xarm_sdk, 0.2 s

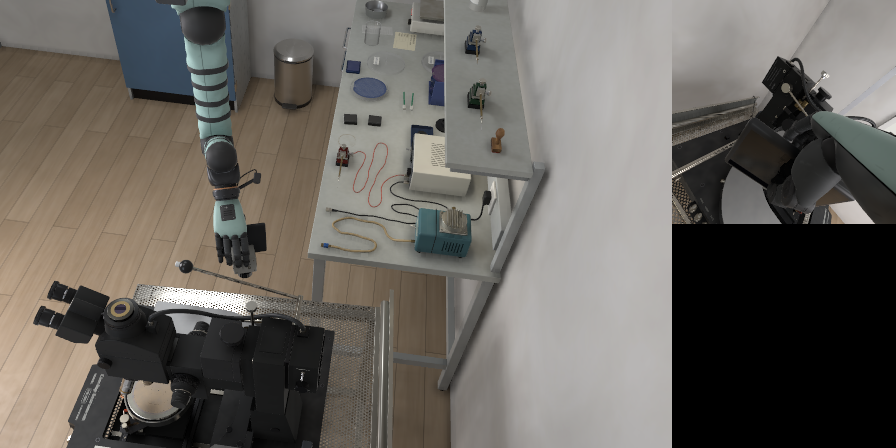R 414 138 381, 12 4 -99, 95 28 13, 57, tips 14 18 124, 24 90 125, 5 91 125, -14 82 122, -35 79 112. Base. Camera 1340 357 1548, -67 1 -75, -6 100 6
arm.set_servo_cartesian([414.3, 138.4, 380.6, 172.6, -0.2, 106.6])
arm.set_gripper_position(504)
arm.move_thumb(14.4, 18.4, 123.8)
arm.move_index(24.5, 90.2, 125.4)
arm.move_middle(5.0, 90.6, 125.2)
arm.move_ring(-13.9, 82.2, 121.9)
arm.move_little(-34.8, 79.2, 111.5)
base.move(0.0, 0.0, 0.0)

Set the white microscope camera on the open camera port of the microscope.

arm.set_servo_cartesian([441.8, 105.4, 411.5, 171.4, 0.0, 101.5])
arm.set_gripper_position(373)
arm.move_thumb(17.2, 45.7, 116.7)
arm.move_index(22.6, 65.4, 122.6)
arm.move_middle(4.0, 74.6, 122.4)
arm.move_ring(-13.5, 82.9, 121.8)
arm.move_little(-35.6, 82.6, 109.5)
